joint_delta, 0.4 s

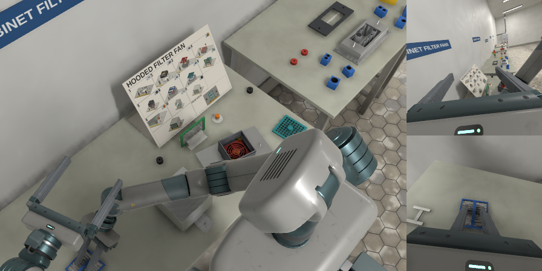R joints 35 -9 -61 68 -124 58 -45, 496 318 28, -7 71 -70, 100 10 0, 36. L joints 14 45 2 137 -80 53 -28, 479 155 478, 37 -93 -7, -93 -36 -9, 128. Torso joints 924. Camera 16 247 1273, 37 -37 -85, -72 -70 -1

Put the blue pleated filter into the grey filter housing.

R500499500499500500500464 L500500501500501500499500
